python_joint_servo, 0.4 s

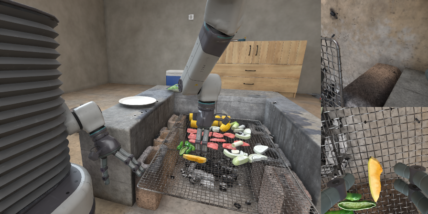R joints 24 63 -44 92 50 -49 -146, 456 -512 263, 0 0 -100, -99 10 0, 50, tips 0 -34 146, 12 33 147, -12 33 147. L joints 58 -14 -132 54 18 -25 38, 286 -261 198, 0 -48 -88, 0 88 -48, 126, tips 0 76 146, 12 -74 147, -12 -74 147. Torso joints 23. Camera -191 -542 593, 92 29 -27, 30 -95 1
right.servo_j([0.416, 1.102, -0.762, 1.608, 0.876, -0.856, -2.555])
right.gripper.move(0.050)
right.move_thumb(0.000, -0.034, 0.146)
right.move_index(0.012, 0.033, 0.147)
right.move_middle(-0.012, 0.033, 0.147)
left.servo_j([1.008, -0.245, -2.298, 0.937, 0.317, -0.430, 0.661])
left.gripper.move(0.126)
left.move_thumb(0.000, 0.076, 0.146)
left.move_index(0.012, -0.074, 0.147)
left.move_middle(-0.012, -0.074, 0.147)
torso.move(0.023)

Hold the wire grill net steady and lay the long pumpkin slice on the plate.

right.servo_j([0.466, 0.974, -0.802, 1.446, 0.837, -0.822, -2.607])
right.gripper.move(0.033)
right.move_thumb(0.000, -0.023, 0.144)
right.move_index(0.012, 0.023, 0.145)
right.move_middle(-0.012, 0.023, 0.145)
left.servo_j([0.920, -0.302, -2.317, 0.737, 0.344, -0.329, 0.610])
left.move_thumb(0.000, 0.075, 0.146)
